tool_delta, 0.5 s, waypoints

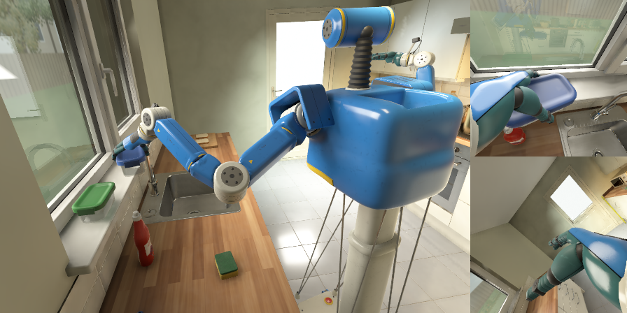R 685 72 1361, -97 -1 22, 22 0 97, 96, tips 15 -12 123, 21 106 124, 4 106 125. L -378 337 889, -8 74 67, 94 -16 29, 93, tips -1 -29 125, 23 -137 101, 4 -137 105. Base. Camera 737, -2 39 92, 100 5 0

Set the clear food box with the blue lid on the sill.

R500500501500500500500 L547431611482496521485t503482498i499508506m500506504 B500500500
